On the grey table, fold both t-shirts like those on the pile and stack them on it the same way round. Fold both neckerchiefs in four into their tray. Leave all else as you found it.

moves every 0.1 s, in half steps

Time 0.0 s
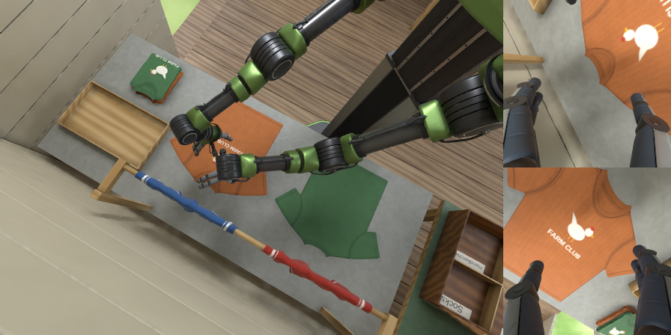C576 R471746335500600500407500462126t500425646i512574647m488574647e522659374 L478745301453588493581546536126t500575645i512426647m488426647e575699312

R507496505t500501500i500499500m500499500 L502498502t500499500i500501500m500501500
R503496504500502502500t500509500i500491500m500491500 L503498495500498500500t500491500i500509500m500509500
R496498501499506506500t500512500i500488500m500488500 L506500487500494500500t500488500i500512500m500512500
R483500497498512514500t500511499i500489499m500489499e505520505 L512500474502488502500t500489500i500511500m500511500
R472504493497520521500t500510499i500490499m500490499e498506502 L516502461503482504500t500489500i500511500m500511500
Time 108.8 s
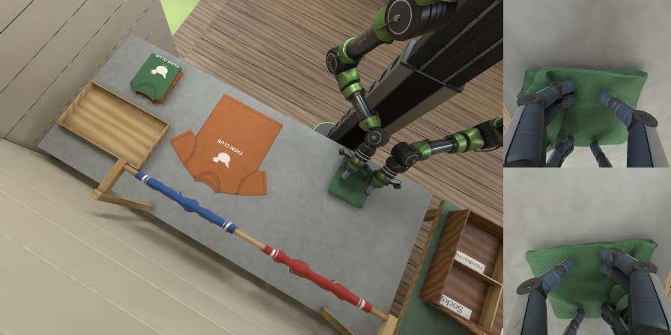C576 R617777317492599488554514583032t500475645i512524646m488524647e600716418 L642777301492599488446486417033t500525645i512475647m488476647e739717341

R500472500504500497500 L500474500502500500500
R500456498506500497500 L500456498506500499500
R497446494507502495500 L497444492508500497500
R486440480509502494500 L486440478509500494500
R475440462511500494500 L475440460511500492500
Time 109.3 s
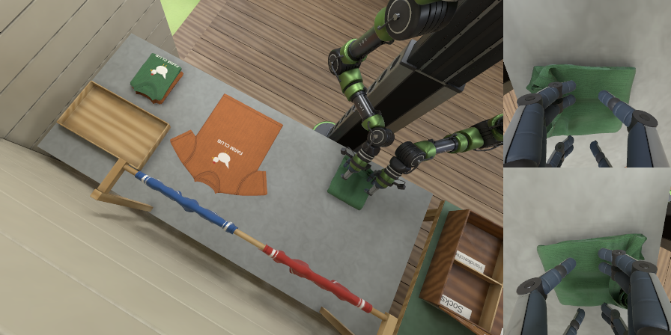C576 R616769315495600492555509583032t500475645i512524646m488524647e602717417 L641769299494599492446490417033t500525645i512475647m488476647e737717342

R464452441511500494500 L462452442511500492500
R455466428511500494500 L456466430511500492500
R453486429509500494500 L455484428509500494500
R456500432507500495500 L458498432507500495500
R464508445 L466508445506500497500
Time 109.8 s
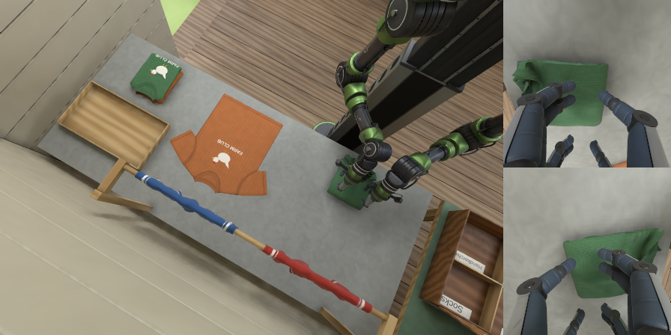C576 R608764303499600499555501583032t500475645i512524646m488524647e610721404 L633764286499600499445498416033t500525645i512475647m488476647e721721340

R473512458504500497500 L475512458
R483508474 L483510474
hold
L497500496500500500500
hold
hold
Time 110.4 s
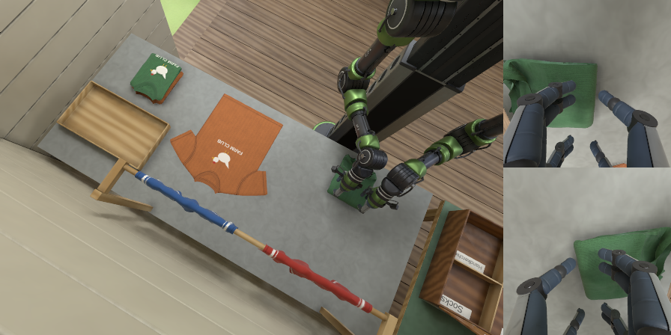C576 R605766298500600500555500583032t500475645i512524646m488524647e611722398 L630766282499600500445500416033t500525645i512475647m488476647e715722338

hold
R502506498500498500500 L502506498
R503512491502498500500 L501512496502498498500
R502522486504496497500 L501522494504496497500
R503530481504494497500 L501530492506494497500
R501538482506492497500 L503538491505494495500
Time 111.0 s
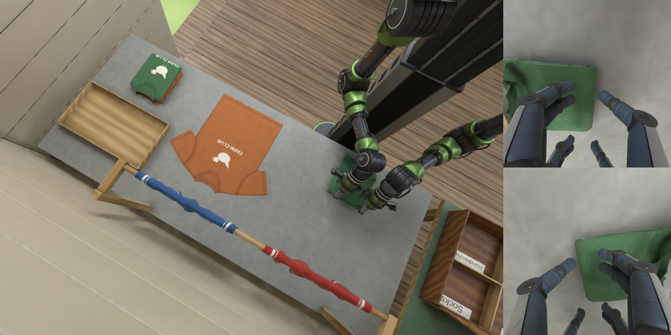C576 R605769296501600502554498584032t500475645i512524646m488524647e611722396 L630769281501600502447502415033t500525645i512475647m488476647e714722337

R503546483506492497500 L503544491505494495500
R502548489506494497500 L503546495505496495500
R503546493504496497500 L504544497506496497500
R502538498504498497500 L504538499
R502530500 L502530500
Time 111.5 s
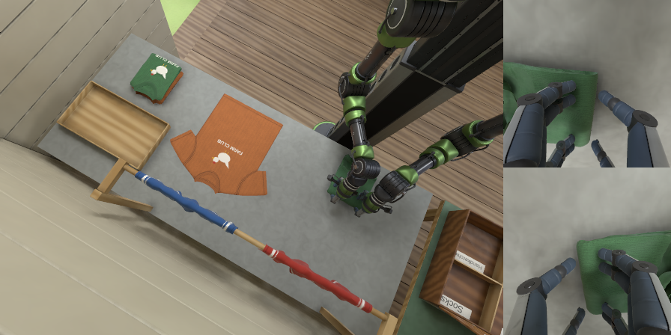C576 R605777294503600506550494586032t500475645i512524646m488524647e611722393 L631777280503600505449506414033t500525645i512475647m488476647e712722336

R502518502 L502520502
hold
hold
L500500502
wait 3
R500500502 L500500502
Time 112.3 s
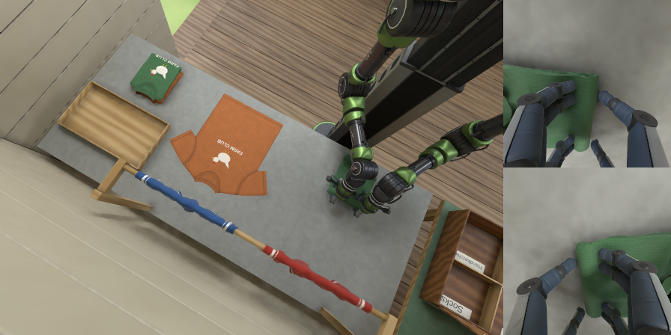C576 R606780294503600506550493586032t500475645i512524646m488524647e612722392 L631780280503600506450507414033t500525645i512476647m488476647e712722336

R500504502 L500502502
R500506502 L500506502
R500508502 L502508502
R500508502 L502508502
R502508502 L502508502
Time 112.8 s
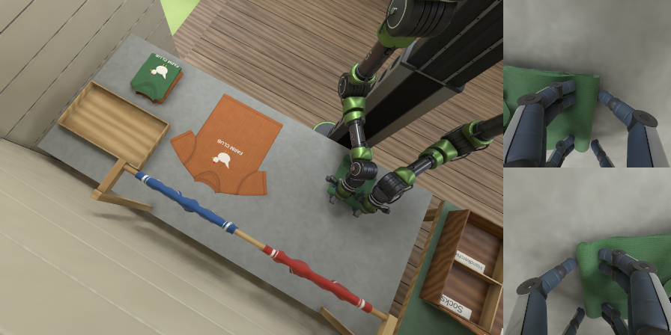C576 R606781294503600506550493586032t500475645i512524646m488524647e612722392 L631781280503600506450507414033t500525645i512476647m488476646e712722336

R502508502 L502508502
R502508502 L500508502i500501500
R500506502 L500508502
R500506502
Ri500500501
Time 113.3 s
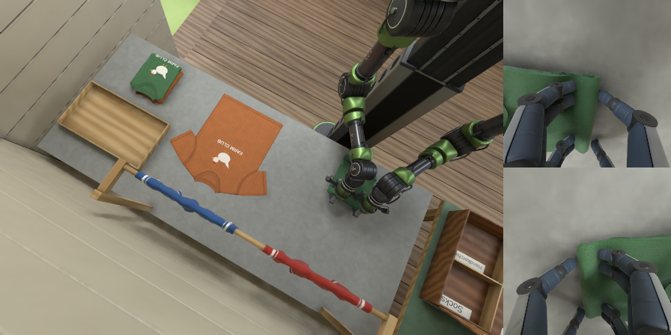C576 R606782294503600506550493586032t500475645i512524646m488524646e612722392 L631782280503600506450507414032t500525645i512476646m488477646e712722336

Lm500499501
hold
R500502502
hold
Li500500501
Rm500501501 Lm500498501
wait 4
Rm500502500 Li500499500
Ri500501500 Lm500498501
hold
Rm500502501
hold
Lm500498501
Rt500504500i500496500m500496500 Lt500495500i500505500m500504501
Rm500495500 Lm500505500
Rt500504500i500495500m500495500 Li500505500m500505500
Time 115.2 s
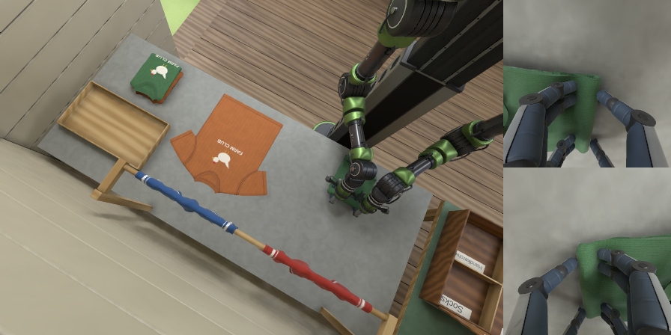C576 R606782294503600506550493586028t500478645i512522646m488522647e612722392 L631782280503600506450507414027t500522645i512478647m488478647e711722336

Rt500504500i500495500m500495500 Lt500495500i500505500m500506500
R500504500t500504500m500495500 Li500505500
Rt500504500i500495500m500495500 Lt500495500i500505500m500505500
Rt500504500m500495500 Lt500495500i500506500m500506500
Rt500504500i500495500m500495500 Lt500495500i500506500
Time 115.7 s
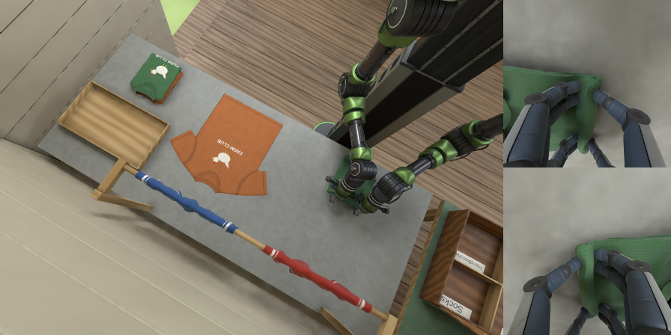C576 R606782294503600506550493586018t500483645i512518647m488517647e612722392 L631782280503600506450507414017t500517646i512483647m488482647e712722336

Rt500505500i500495500m500494500 Lt500494500i500506500m500503500
Rt500505500i500495500m500494500 Lt500494499i500507499m500501499
Rt500505500i500494500m500493499 Lt500493499i500507499
Rt500506500i500494500m500498499 Lt500494499i500507499
Rt500506500i500493500 Lt500494500i500502499
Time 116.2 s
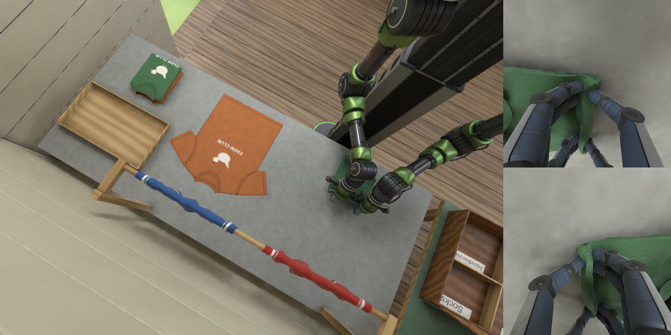C576 R606782294503600506550493586010t500488646i512515648m488514647e612722392 L631782280503600506450507414009t500511646i512487648m488483647e712722336

Rt500506499i500498499 L502504500t500494497i500507497m500505498
Rt500504498i500495498m500496499 Lt500485493i500515494m500513496
R500504500t500513494i500487495m500488496 Lt500478486i500522490m500520492
Rt500520488i500480491m500481492 L500504500t500478487i500522490m500519493
Rt500523486i500477490m500478490 Lm500517493
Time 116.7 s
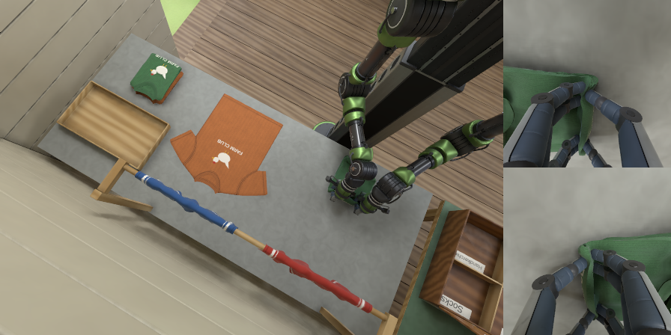C576 R606782294503600506550493586002t500493645i512512647m488512646e611722392 L631782280503600506450507414000t500506643i512490646m488487645e712722336

Rm500480491 L500504500
R500504502
hold
R500506502
L500506500
hold
L500504500
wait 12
R500494502 L502496502
R501484504 L502486502
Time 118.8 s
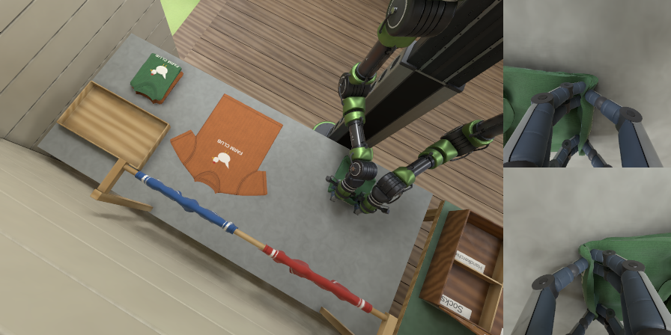C576 R606782294503600506550493586001t500494644i512512647m488512646e611722392 L631781280503600506450507414000t500506643i512490646m488487645e712722336

R501468504498500500500 L503470504
R501454506 L503456504
R501440506 L503442506498500500500
R501432506498500500500 L503432506
R501426504 L503428506496500503500
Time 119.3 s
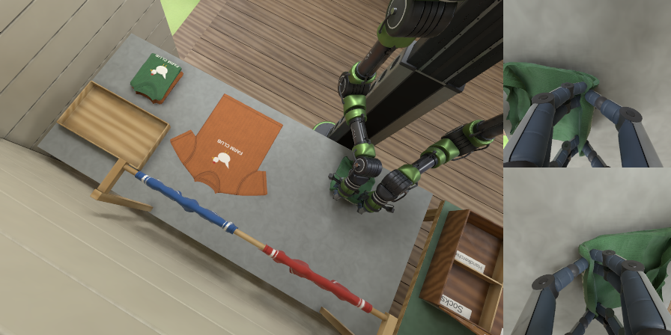C576 R606772295503600505550494586001t500494644i512511647m488512646e611722393 L631772281503600505450506414000t500505643i512491646m488488645e712722337

R500426502496500501500 L503426504
R500424500496500503500 L500426502496500503500
R500424500 L500424500
R498424500496502503500 L498424498496500501500
R498424498496500503500 L499424496496500501500
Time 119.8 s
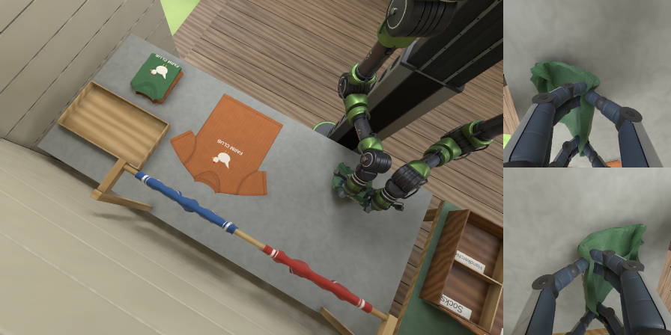C576 R606759295502600503550496586001t500494644i512511647m488512646e611722392 L631760281502600503450504414000t500505643i512491646m488488645e712722336

R498424498496500503500 L497424496496500503500
R497424496496500503500 L497424496496500503500
R497424496496500503500 L497424496496500503500
R497426496496500503500 L499424496496500503500
R497426494494500503500 L497424494494500503500
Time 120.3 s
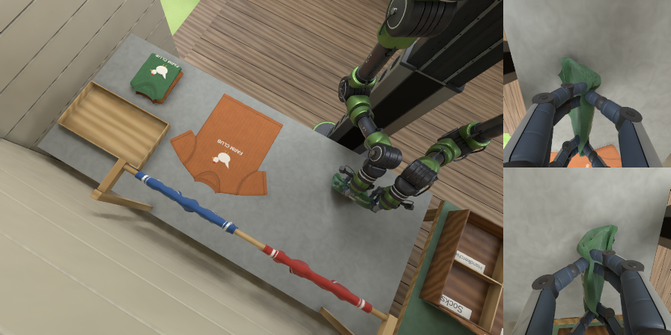C576 R605744294500600500550500586001t500494644i512511647m488512646e612722388 L630744279500600500450500414000t500505643i512491646m488488645e708722334

R497426492494500503500 L497424492494500503500
R494426491494500503500 L494426491492500503500
R494426489494500503500 L494426489
R492426487494500503500 L494426487494500503500
R492426487492500503500 L491428485494500503500
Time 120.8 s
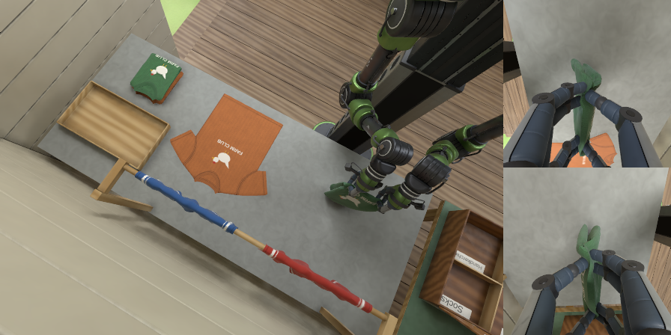C576 R604730291498600496550504586001t500494644i512511647m488512646e612722381 L629730277498600496450496414000t500505643i512491646m488488645e702722331

R491430485 L491430485494500503500
R491436485495500505500 L491436485494500503500
R492448489 L494446489494500503500
R494458491496500503500 L494460491
R497472496 L497474494
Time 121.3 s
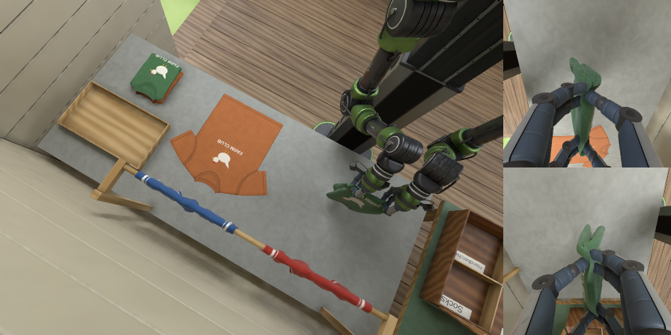C576 R602719288496600493550508586001t500494644i512511647m488512646e612721373 L627719274496600493450492414000t500505643i512492646m488488645e695721327

L500486498498500500500
hold
hold
hold
hold
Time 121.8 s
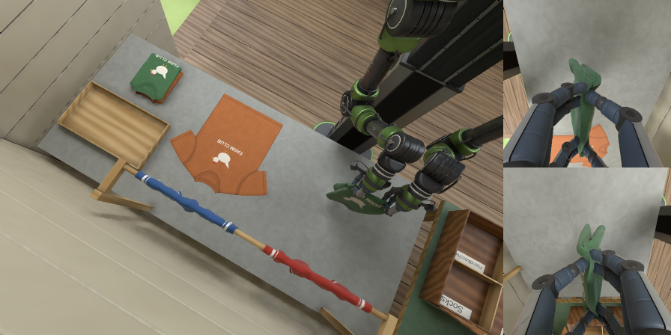C576 R602718288496600493550508586001t500494644i512511647m488512646e612721372 L627718274496600492450491414000t500505643i512492646m488488645e694721326

hold
hold
hold
hold
hold
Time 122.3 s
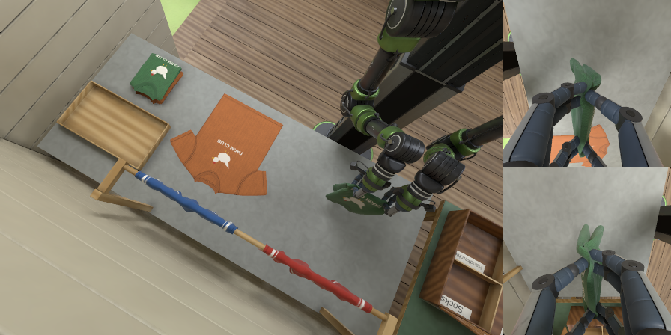C576 R602718288496600493550508586001t500494644i512511647m488512646e612721372 L627718274496600492450491414000t500505643i512492646m488488645e694721326

hold
B496495500
B490486500
B482474500
B475464500
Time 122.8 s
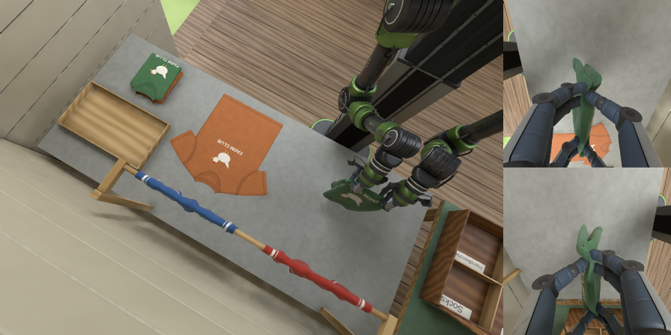C576 R599718294496600493550508586001t500494644i512511647m488512646e609721377 L624718280496600493450492414000t500505643i512492646m488488645e692721332

B468455500
B464449500
B462446500
B462446500
B464448500
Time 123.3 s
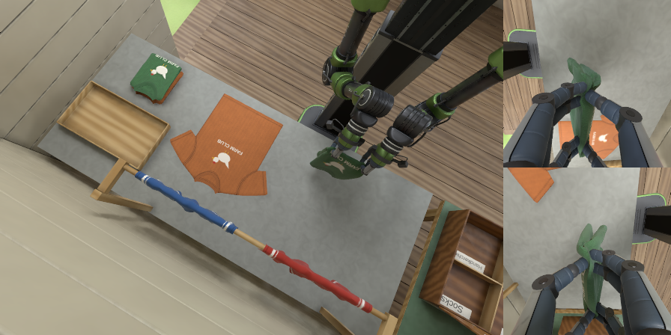C576 R584718325496600492550508586001t500494644i512511647m488512646e595721406 L609718311496600492450491414000t500505643i512492646m488488645e678721360

B467453500
R502500498 B472460500
B478469500
B485479500
hold
